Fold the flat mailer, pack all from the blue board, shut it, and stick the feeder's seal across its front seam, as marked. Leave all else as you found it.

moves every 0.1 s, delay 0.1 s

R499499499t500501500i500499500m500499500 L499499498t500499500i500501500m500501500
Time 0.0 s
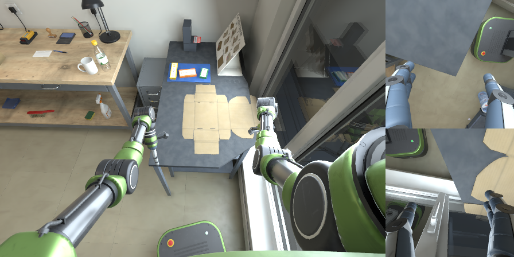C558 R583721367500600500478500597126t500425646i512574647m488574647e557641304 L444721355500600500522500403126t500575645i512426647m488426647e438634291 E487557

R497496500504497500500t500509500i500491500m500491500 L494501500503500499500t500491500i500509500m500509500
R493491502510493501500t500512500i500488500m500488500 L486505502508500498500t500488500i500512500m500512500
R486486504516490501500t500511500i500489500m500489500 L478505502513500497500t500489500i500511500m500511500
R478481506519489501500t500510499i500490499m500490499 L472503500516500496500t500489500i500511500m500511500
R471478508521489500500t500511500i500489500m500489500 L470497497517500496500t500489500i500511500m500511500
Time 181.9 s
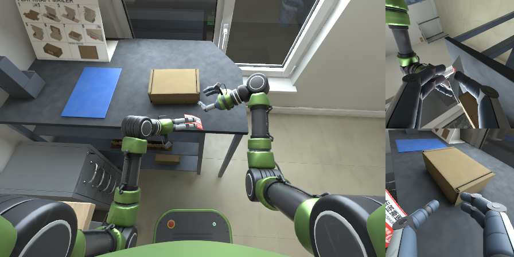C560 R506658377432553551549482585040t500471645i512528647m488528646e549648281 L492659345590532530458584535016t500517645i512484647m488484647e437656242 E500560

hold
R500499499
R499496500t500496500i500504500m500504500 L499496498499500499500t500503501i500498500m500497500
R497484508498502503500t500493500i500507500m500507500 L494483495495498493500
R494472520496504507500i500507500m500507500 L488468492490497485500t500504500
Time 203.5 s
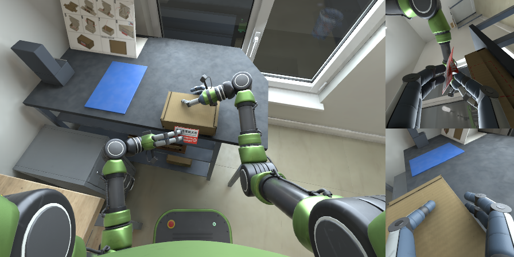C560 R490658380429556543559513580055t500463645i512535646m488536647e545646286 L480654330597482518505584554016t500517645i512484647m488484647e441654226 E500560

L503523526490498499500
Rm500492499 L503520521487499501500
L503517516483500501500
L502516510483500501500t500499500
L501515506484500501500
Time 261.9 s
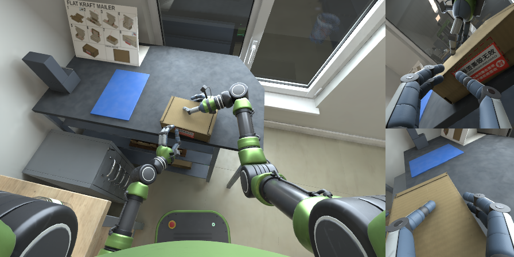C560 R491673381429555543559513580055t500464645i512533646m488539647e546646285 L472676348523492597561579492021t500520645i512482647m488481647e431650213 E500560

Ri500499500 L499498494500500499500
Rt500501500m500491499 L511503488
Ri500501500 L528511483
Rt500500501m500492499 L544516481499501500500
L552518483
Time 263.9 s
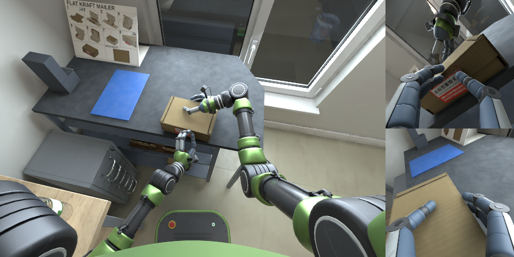C560 R490673381428555543559513580054t500464645i512532646m488540647e546646285 L490678343523492597562578492022t500520645i512482647m488481647e421651218 E500560

Rt500498500m500492499 Lt500499501
L498497499
Rt500501500i500499500m500490499 L496499493501500500500
Rt500503500i500497500m500488499 L496514492
Rt500505500i500496500m500487499 L496531494501499500500
Rt500504500m500488499 L499533502502498499500
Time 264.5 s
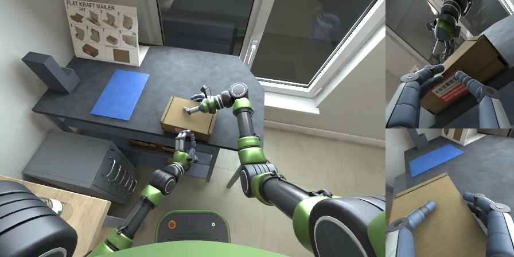C560 R490673381428555543558513580055t500464645i512532646m488540647e546646284 L489678342523491597562578492021t500519646i512482647m488481647e421650217 E500560

Rt500503500i500499500m500489499 L503522510504497499500
Rt500501500i500501500m500490499 L504510511
Rt500500501i500503500m500491499 L503503508
Rt500499500m500492499 Lt500503501
Ri500503500 Lt500505501
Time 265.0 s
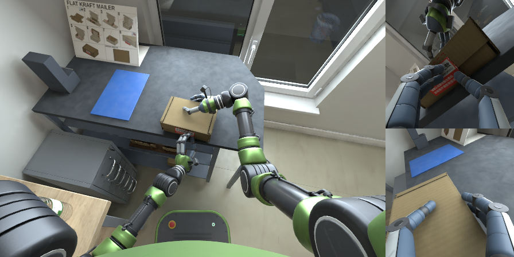C560 R490673381428555543558513580054t500464645i512531646m488540647e546646285 L490686343521488597563578496017t500516644i512482647m488481647e422652221 E500560

Rt500498500m500492499
Rt500499500i500501500m500491499 Lt500507502
Rt500502500i500498500m500490499 L497499498498500500500
Rt500504500i500497500m500488499 L495498492496502501500t500508503
Ri500496500 L495499491t500508503
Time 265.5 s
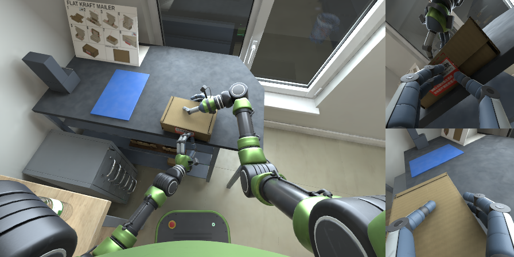C560 R490673381428555543558513580055t500464645i512533646m488540647e546646285 L490686343521488597563578495019t500518644i512482647m488481647e423652221 E500560

Ri500498500 L497499492
Rt500502500i500501500m500490499 Lt500498500
Rt500501500m500491499 Lt500496499
Rt500500501i500503500m500492499
Rt500499500
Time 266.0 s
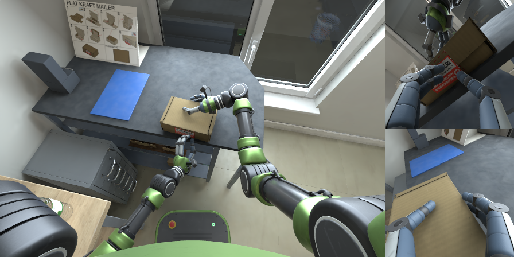C560 R490673381428555543558513580054t500464645i512532646m488539647e546646284 L489686341523491597562578492022t500520646i512482647m488481647e422651218 E500560

hold
Rt500501500
Rt500502500i500499500m500491499
Rt500503500i500498500m500490499 L500499498
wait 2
Rt500502500m500491499 L500499499
Rt500501500i500501500
Rm500492499
Ri500502500
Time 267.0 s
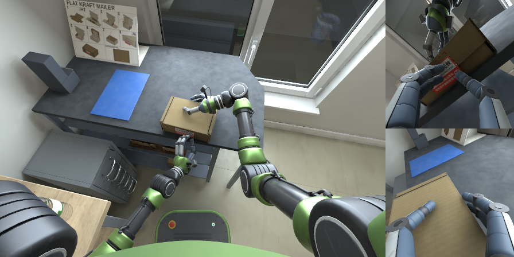C560 R490673381428555543558513580054t500464645i512532646m488539647e546646284 L489686341523491597562578492021t500520646i512482647m488481647e421651218 E500560

R499502499t500500501 L496499498t500507500i500493500m500493500
R500499502i500501500 L490498495t500514500i500485500m500486500
R501493504t500502500i500499500m500491499 L484497492
R502482505 L479497490
R504472501i500499500m500494499 L478496489
R508466492t500497500i500504500m500501500 L477496488
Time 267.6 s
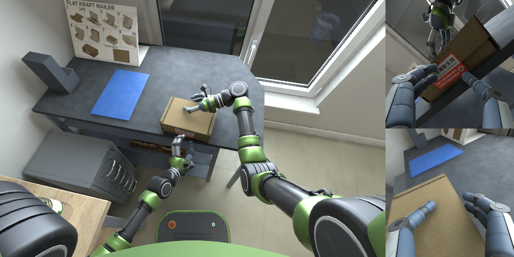C560 R491672381429556543558513580051t500464645i512532646m488534647e546646285 L485685339523492597562578492047t500533646i512468647m488469647e421650214 E500560

R513465483t500493501i500509501m500508501 L477496488
R516465476t500491501i500510501m500511501 L477496488
R517464474i500508500 L477496489
R518465473 L477497488
R517465473 L477496489
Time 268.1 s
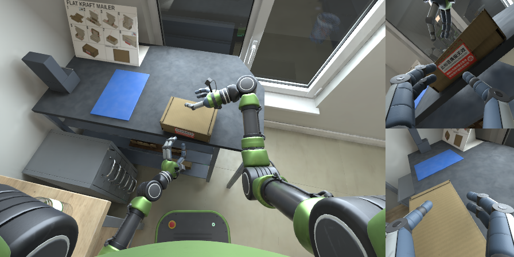C560 R495658376429556543559513580067t500457646i512541647m488541647e547648282 L476684335523492597562578492050t500534646i512467647m488467647e423647206 E500560

R517466472 L477497488
R515470476 L480497490
R510480483
hold
hold
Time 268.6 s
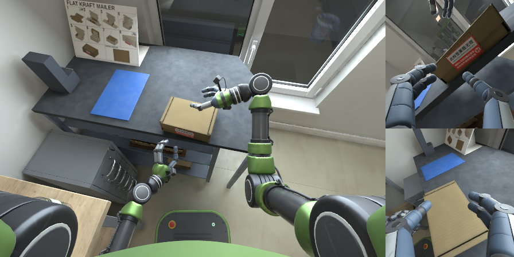C560 R501646367429556543559513580070t500456646i512543646m488543647e549650277 L468683331523492597562578492050t500534646i512467647m488467647e429644199 E500560

hold
hold
hold
hold
hold
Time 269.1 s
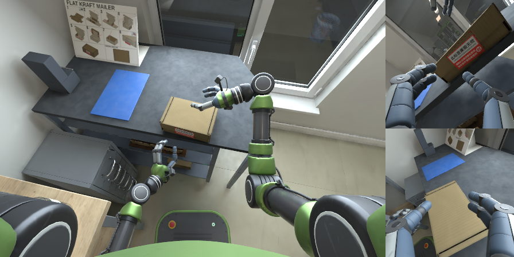C560 R502646366429556543559513580070t500456646i512543646m488543647e549650277 L467683331523491597562578492050t500534646i512467647m488467647e430644199 E500560

hold
hold
hold
hold
hold
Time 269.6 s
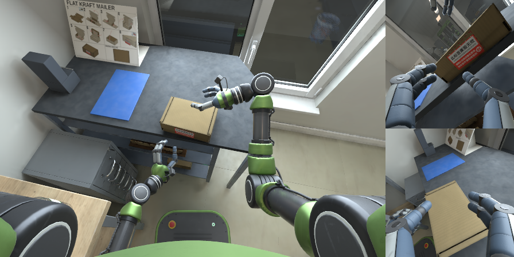C560 R502646366429556543559513580070t500456646i512543646m488543647e549650277 L467683331523491597562578492050t500534646i512467647m488467647e430644199 E500560

done
